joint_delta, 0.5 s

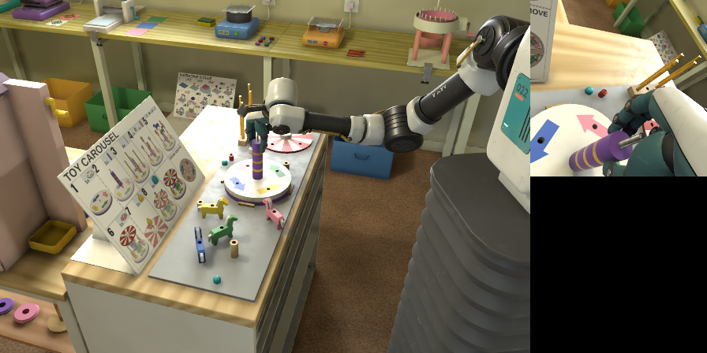R joints 14 31 88 -3 -86 64, 456 -516 949, 1 1 -100, 38 -93 0, 25, tips 12 25 124, 23 66 125, 6 64 125, -10 41 64, -21 39 57. Torso joints 449. Base. Camera 559 623 1652, -9 -81 -58, -99 11 0

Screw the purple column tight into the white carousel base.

R606431369371380690485t505507499i500498499m500498500r500500495l500500496 B500500500
